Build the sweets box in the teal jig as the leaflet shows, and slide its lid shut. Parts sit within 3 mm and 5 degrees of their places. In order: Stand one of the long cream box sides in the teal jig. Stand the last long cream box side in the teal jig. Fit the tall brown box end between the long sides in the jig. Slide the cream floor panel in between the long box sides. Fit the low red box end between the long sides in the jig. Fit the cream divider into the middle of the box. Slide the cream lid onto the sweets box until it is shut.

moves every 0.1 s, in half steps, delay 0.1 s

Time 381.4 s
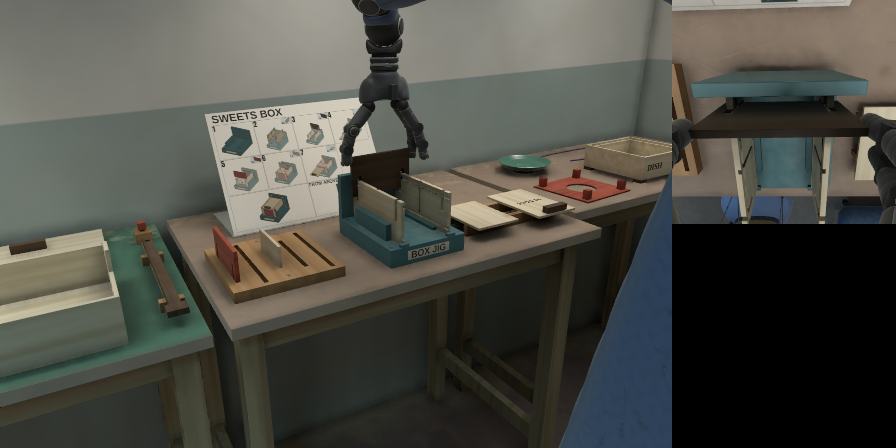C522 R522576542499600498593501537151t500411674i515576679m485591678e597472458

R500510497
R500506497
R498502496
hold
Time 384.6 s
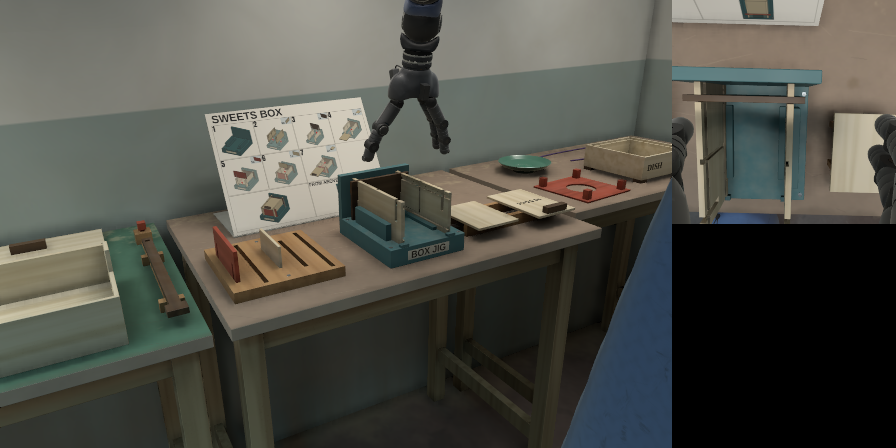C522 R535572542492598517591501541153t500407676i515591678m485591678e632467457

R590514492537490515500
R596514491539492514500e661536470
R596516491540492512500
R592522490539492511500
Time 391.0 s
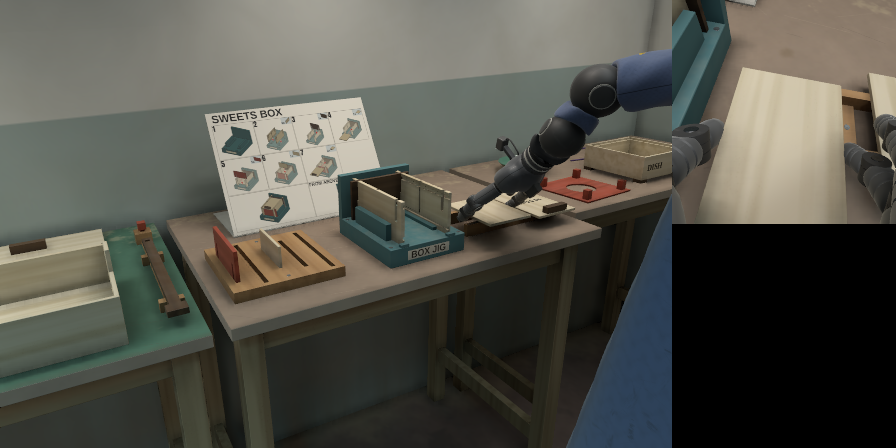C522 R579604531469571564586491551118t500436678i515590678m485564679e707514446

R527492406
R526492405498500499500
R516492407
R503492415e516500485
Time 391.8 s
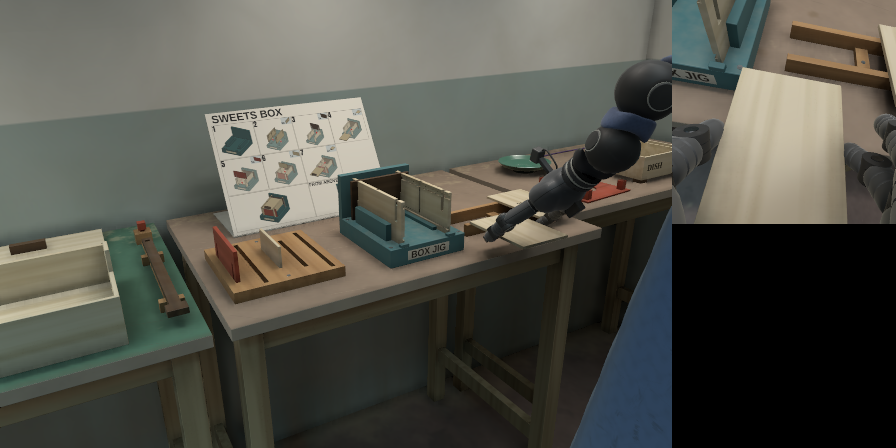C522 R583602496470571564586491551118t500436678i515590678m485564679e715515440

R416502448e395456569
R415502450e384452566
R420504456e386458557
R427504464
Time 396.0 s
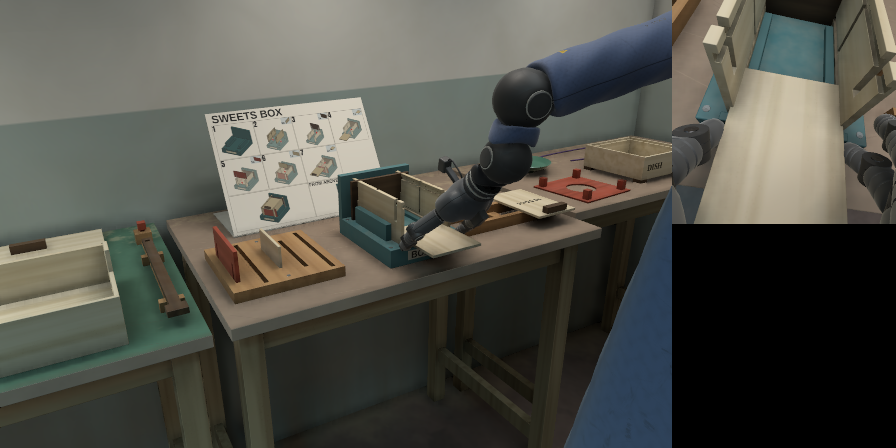C522 R543605497469571564585491551118t500436678i515590678m485564679e668503465

hold
R500498497t500507501m500488501
Rt500502500m500496500
Rt500499500m500501500
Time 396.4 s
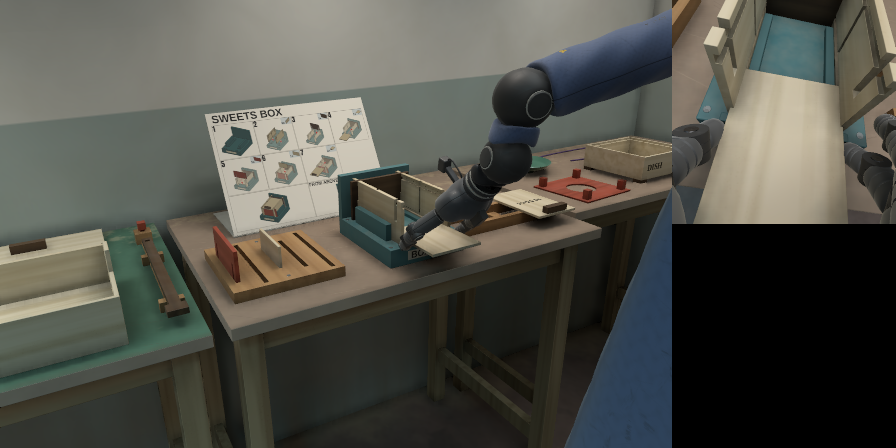C522 R543604497469571564585491551119t500436678i515590678m485564679e668502465

Rt500498500m500502500
Rt500497500m500503500
Rt500496500m500504500
Rt500484501m500515501
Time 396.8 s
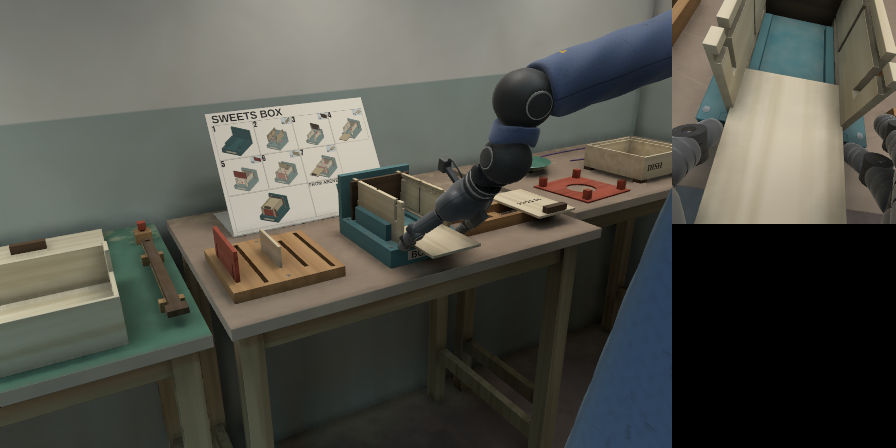C522 R543604497469571564585491551122t500433678i515590678m485566679e668502465

Rt500482501m500519500
Rt500481499
Rt500489498m500511498
Rt500493498m500506499
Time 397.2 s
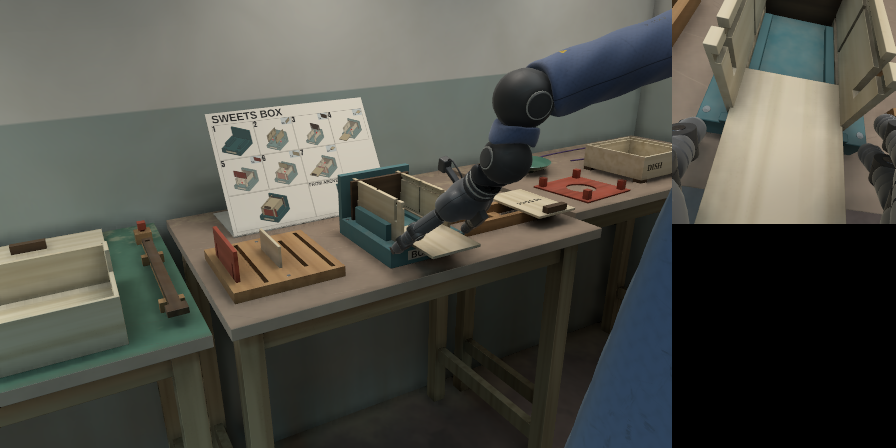C522 R543604497469571564585491551150t500415679i515590678m485584679e668502465

hold
R500494497
R502482491
R505468486499502502500
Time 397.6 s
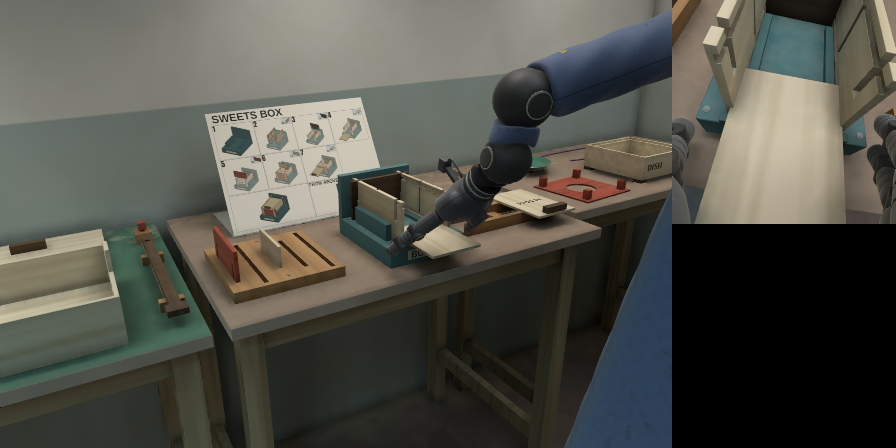C522 R543604497469571564585491551153t500408677i515590678m485590678e668502465

R507454480497510508500
R507448480493520517500
R507456480485536531500e516484489
R506466485478550546500e517490490
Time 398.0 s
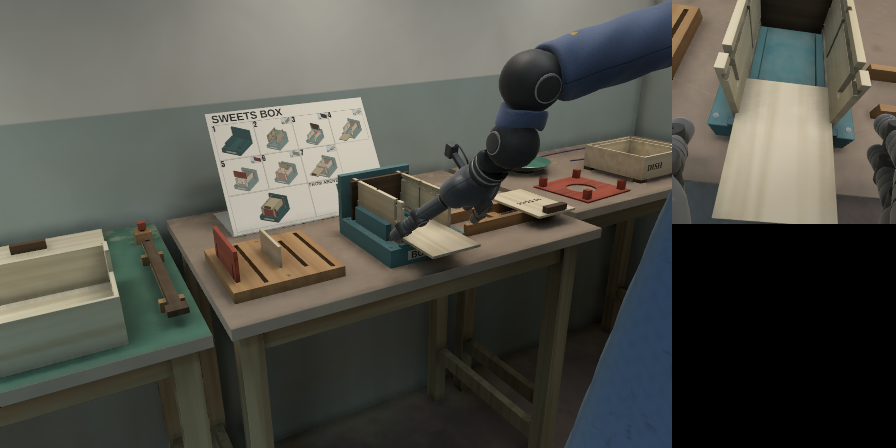C522 R544596494469570564589497545153t500408677i515590678m485590678e670498463

R505470486474560555500
R505472486470566560500
R505474486470568560500
R505474486472566559500e510498493
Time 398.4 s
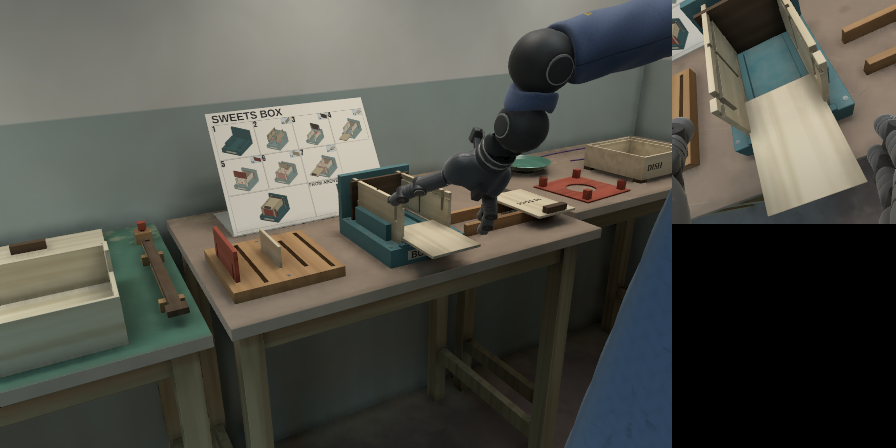C522 R546590491469571563593538503153t500408677i515590678m485590678e673496461

R505474486473564557500e512494491
R505476486473562557500e514498491
R504486488478556551500
R502500491481546543500
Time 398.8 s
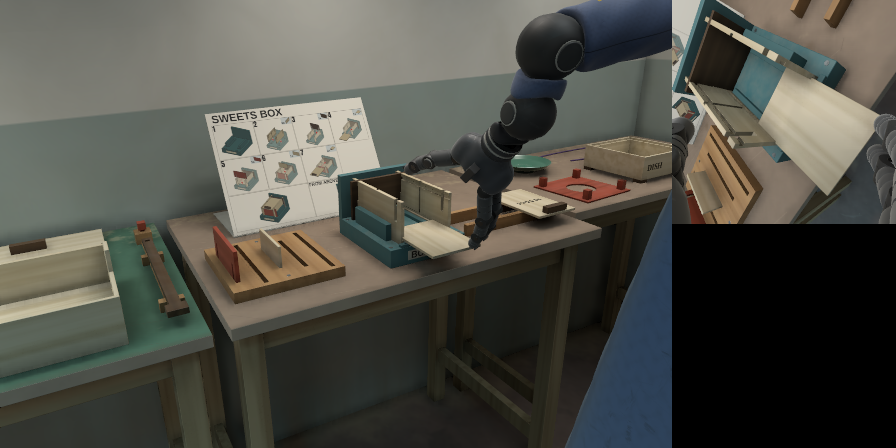C522 R547586489469571563560566455153t500408677i515590678m485590678e675494460

R498516499488530526500
R495524506494514511500
R488518516498504503500
R486506522
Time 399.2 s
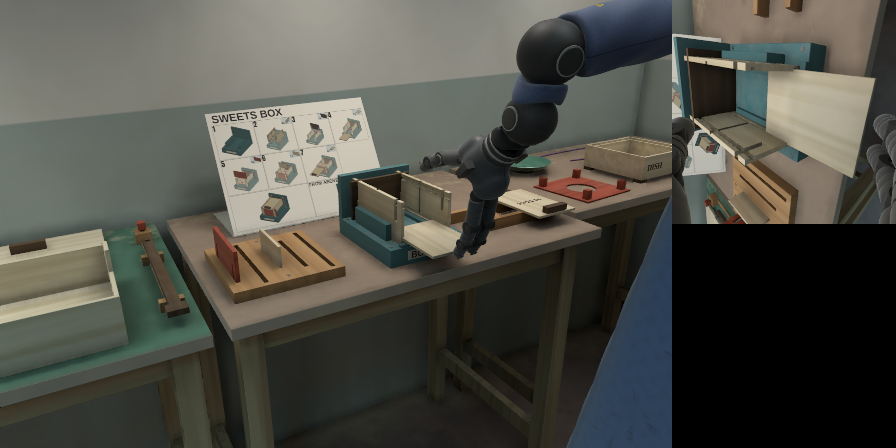C522 R547588489469571564532571437153t500408677i515590678m485590678e674497461

R485498527
R483494530e500510503
R482494534e499506502
R481496536
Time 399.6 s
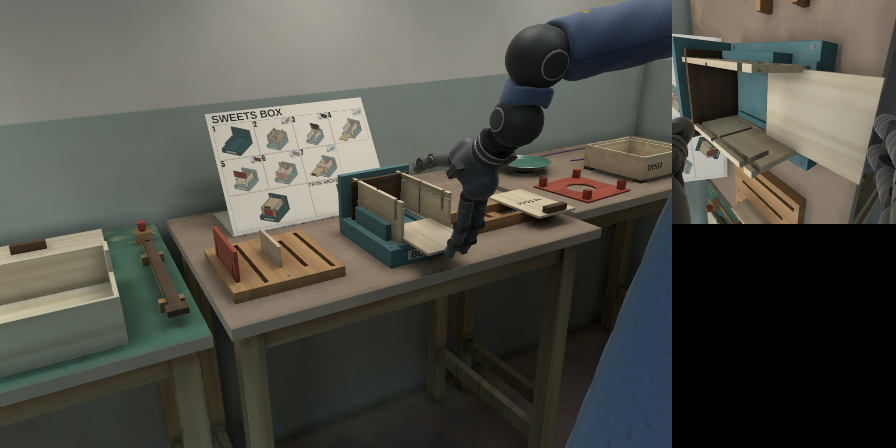C522 R544590495469571563531570436153t500408677i515590678m485590678e673499462

R481496536
R480496537
R480496537
R479498539
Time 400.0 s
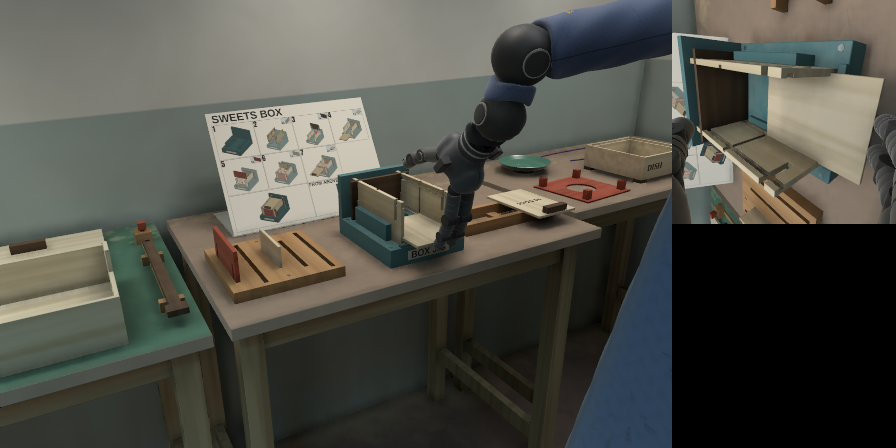C522 R540589503469571563532570436153t500408677i515590678m485590678e671500463

R479496539e491506506
R479496539
R482496534
R484498528
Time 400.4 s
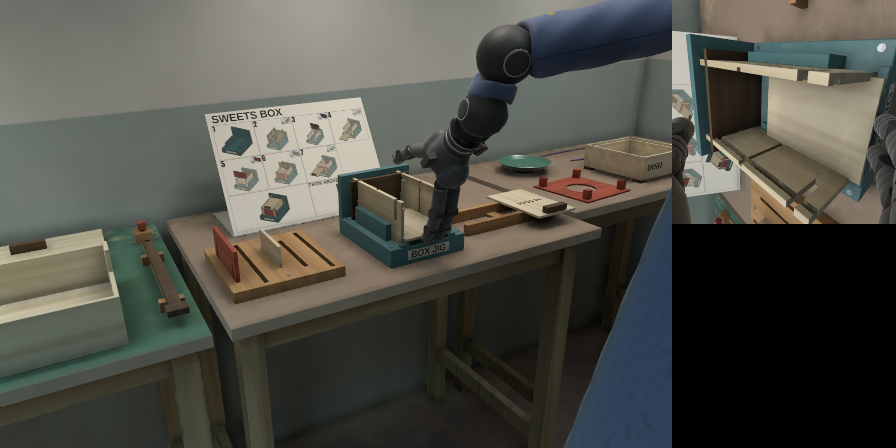C522 R536589512469571563532570436153t500408677i515590678m485590678e668500465

R486496522
R490496517
R493496510
R495496506
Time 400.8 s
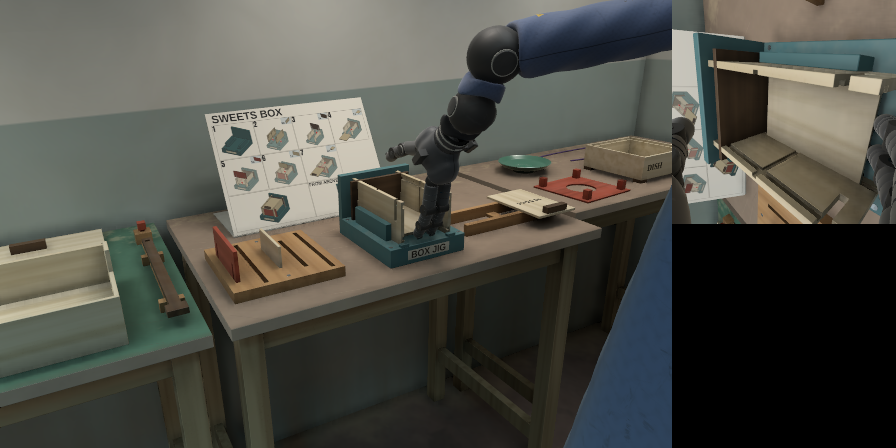C522 R533589518469571563532570436153t500408677i515590678m485590678e666502466

R496496502
hold
hold
hold
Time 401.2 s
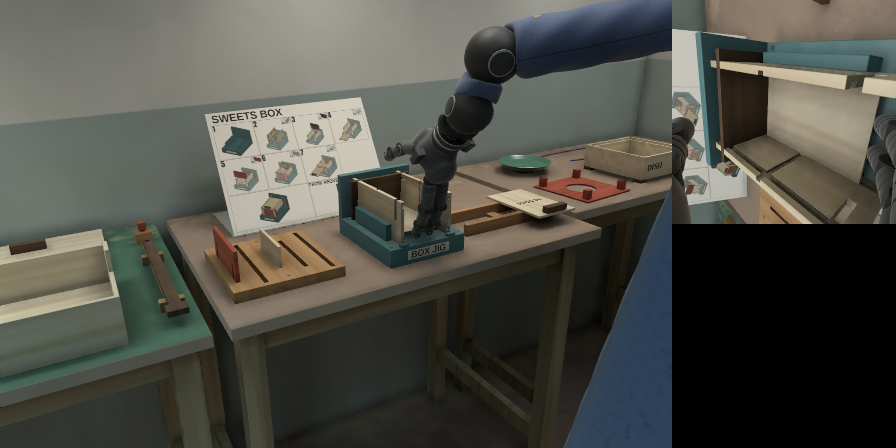C522 R532589519469571563532571436153t500408677i515590678m485590678e665502466

R503486490t500508500i500492500m500492500
R507472480t500512500i500488500m500488500
R511452476t500511500i500489500e514476488
R509436477t500509499i500490499m500490499
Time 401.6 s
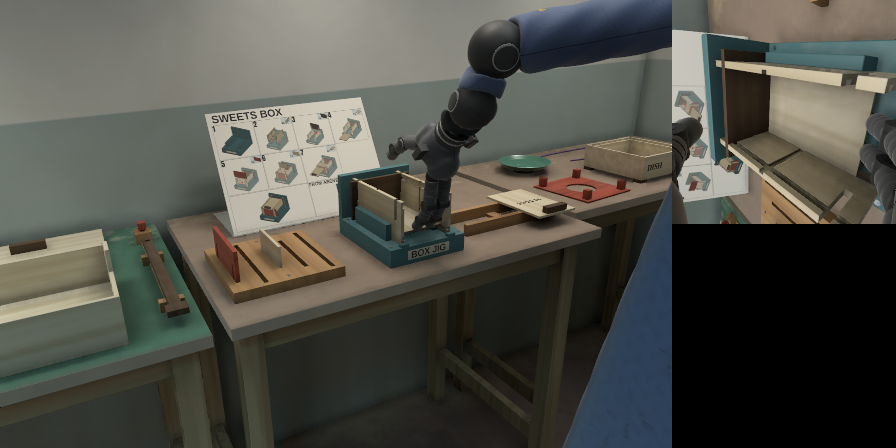C522 R534586517469571563531571437141t500417677i515581679m485581679e666501465

R504414481t500507499i500490499m500490499
R501402488t500507500i500489500m500489500
R489402492499498494500t500506500i500488500m500488500e492450484
R472418491498492489500t500507500i500488500m500488500e468446489
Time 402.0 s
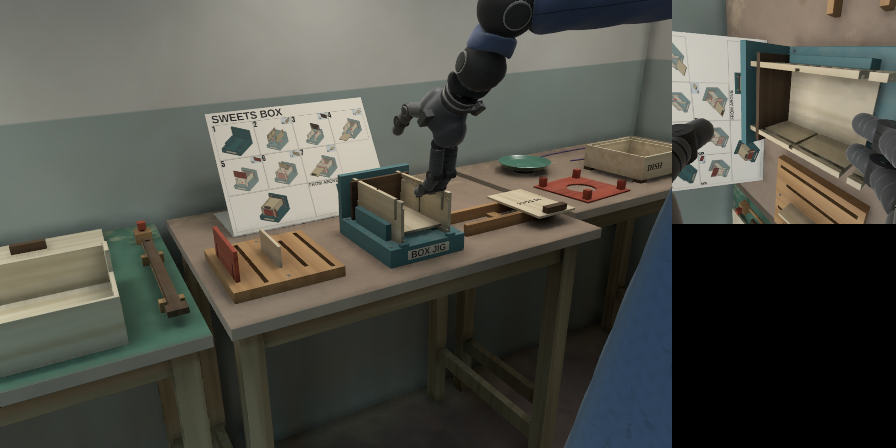C522 R535568514469571563532571437120t500426677i515569678m485569678e669493462

R446450485497482478500t500507500i500488500m500488500
R424482479495474469500t500508500i500488500m500488500
R403510473493466462500t500508500i500488500m500488500
R394526472491460458500t500509500i500488500m500488500e367474516
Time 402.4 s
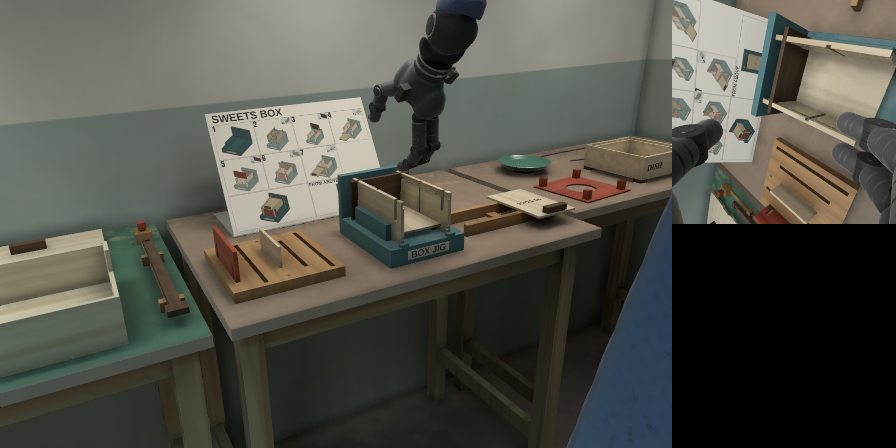C522 R525560511472576558549564440101t500433677i515556678m485556678e656482461

R388532470490458460500t500509500i500488500m500488500e360478511
R389530468489456462500t500510500i500488500m500488500e358486507
R389532468486454465500t500510500i500488500m500488500e359496503
R389532468487452468500t500511500i500488500m500488500
